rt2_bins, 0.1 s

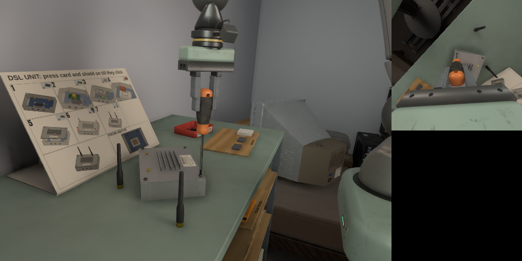R 448 123 217, 0 0 -100, 60 80 0, 31. Base. Camera 228 651 322, 39 -88 -28, -91 -42 4

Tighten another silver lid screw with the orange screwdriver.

0 127 128 128 128 128 83 204 128 128 128
